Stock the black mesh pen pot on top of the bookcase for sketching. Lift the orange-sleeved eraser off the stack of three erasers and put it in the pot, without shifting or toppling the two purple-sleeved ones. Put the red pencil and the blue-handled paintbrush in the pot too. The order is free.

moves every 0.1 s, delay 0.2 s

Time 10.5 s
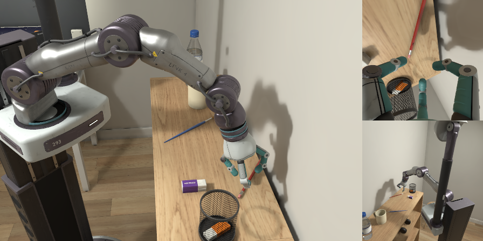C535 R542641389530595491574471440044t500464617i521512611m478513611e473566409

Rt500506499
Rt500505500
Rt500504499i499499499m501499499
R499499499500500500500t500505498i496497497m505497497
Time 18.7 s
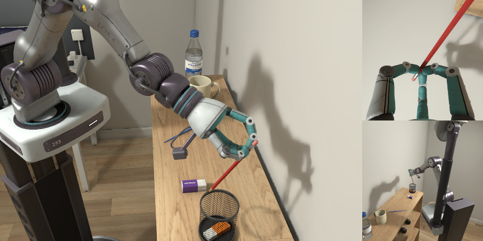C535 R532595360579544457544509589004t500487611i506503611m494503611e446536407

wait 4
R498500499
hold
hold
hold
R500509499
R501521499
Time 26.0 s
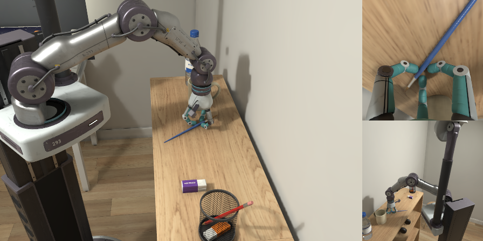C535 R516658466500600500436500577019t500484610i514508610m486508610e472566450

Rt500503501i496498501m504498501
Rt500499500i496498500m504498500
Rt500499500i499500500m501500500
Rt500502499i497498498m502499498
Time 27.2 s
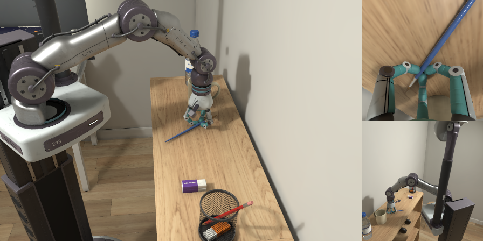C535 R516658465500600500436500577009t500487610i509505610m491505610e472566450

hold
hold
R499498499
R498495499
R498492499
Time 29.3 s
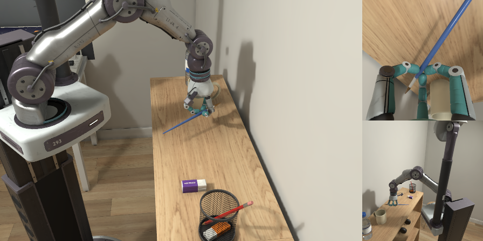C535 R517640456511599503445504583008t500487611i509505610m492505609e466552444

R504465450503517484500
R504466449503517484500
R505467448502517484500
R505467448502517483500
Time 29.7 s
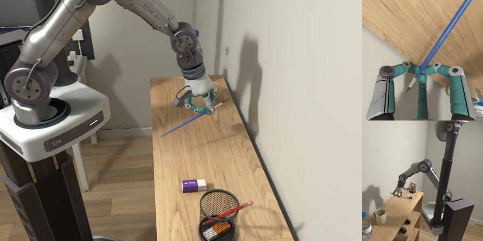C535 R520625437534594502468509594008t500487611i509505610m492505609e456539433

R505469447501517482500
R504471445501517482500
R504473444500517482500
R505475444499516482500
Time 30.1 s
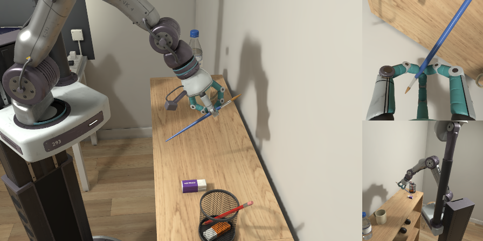C535 R523612416556583494495511599008t500487611i509505610m492505609e445531425

R505478444499516482500
R505481445499516482500
R505484445498515481500
R505486445498514481500
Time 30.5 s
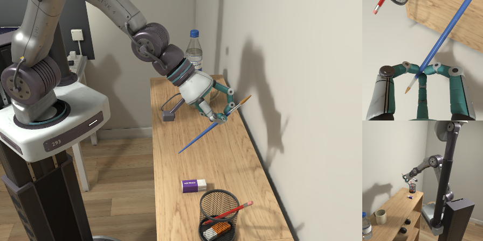C535 R527601393573565478522508597008t500487611i509505610m492505609e440529419

R504488446497513482500
R504490449497512483500
R503493458498509486500
R502495469498506490500
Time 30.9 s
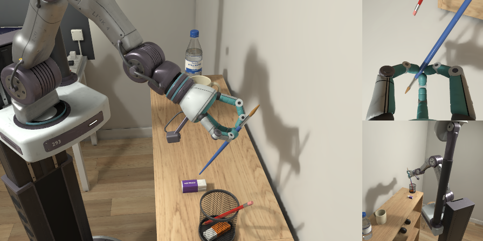C535 R530594371581544461542502591008t500487611i509505610m492505609e442532413

R500497483499503494500
R498499494
hold
R497500499500500500500
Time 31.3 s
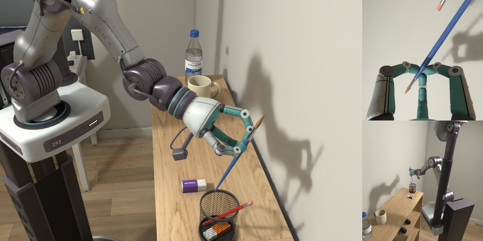C535 R531592361583533454549498587008t500487611i509505610m492505609e446535407

hold
hold
hold
R498500498
hold
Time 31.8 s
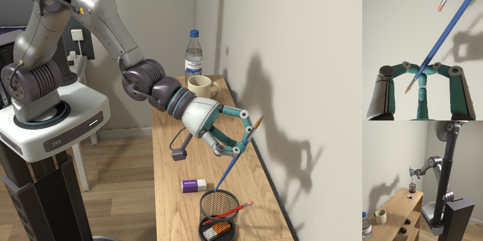C535 R531592360583533454549498587008t500487611i509505610m492505609e446535407

R498499499500500500500
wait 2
R501509501500499500500
R504519502
R504529502
R501535501
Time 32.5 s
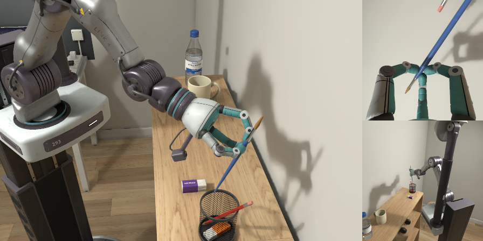C535 R531594361583533454549498587008t500487611i509505610m492505609e447536407

R499535500
R499530499500500500500
R498524499
R498519500
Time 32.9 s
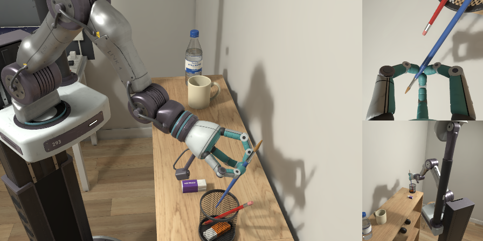C535 R533608361583533455548498588008t500487611i509505610m492505609e454543403

R498511500t500501499i500500499m499500500
Rt500497500i505503501m495503501
R498500499t500494501i508504502m492505502
Ri508505502m492505502
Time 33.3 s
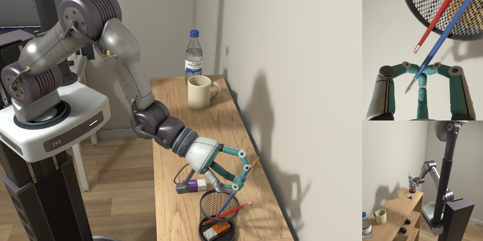C535 R533616361583533455548498588009t500487611i509505610m492505609e458548401

Rt500496500i505503501m495503501
hold
hold
hold
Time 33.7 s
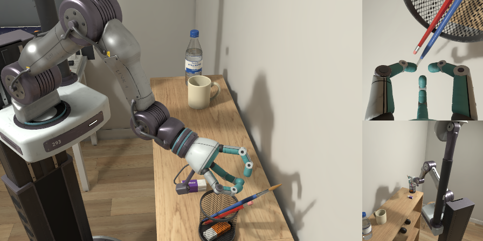C535 R533616361583533455548498588024t500481612i516509611m484509611e458548401

hold
R492489503t500495500i505503500m495503500
R487478506501500502500t500490501i508505500m492505500
R485473507504500507500
R487474505507500512500t500495500
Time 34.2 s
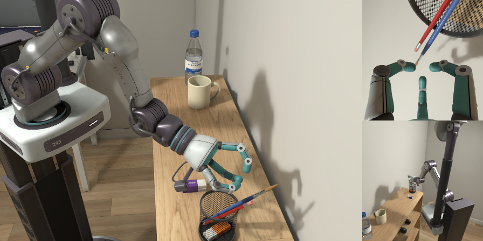C535 R531613362583533455548498588030t500478611i519511611m481511611e457547401

R492480502508500515500
R496487500508500515500
R498494500505500510500
R499498499502500504500
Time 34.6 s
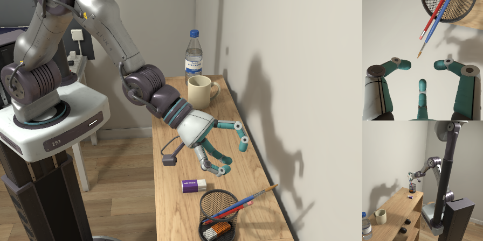C535 R527604364575551459548499587044t500471611i525514611m475514611e447536407

R499500499
hold
hold
hold
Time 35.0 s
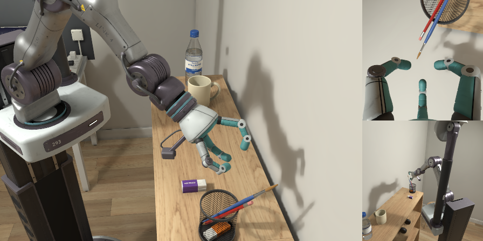C535 R527604364572557461548499588044t500471611i525514611m475514611e446535408

hold
hold
hold
hold
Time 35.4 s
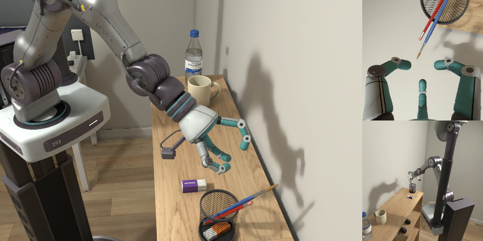C535 R527604364572557461548499588044t500471611i525514611m475514611e446535408

hold
hold
hold
hold
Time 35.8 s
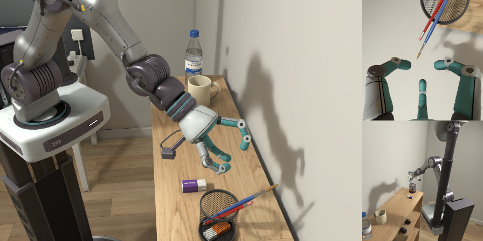C535 R527604364572557461548499588044t500471611i525514611m475514611e446535408

done
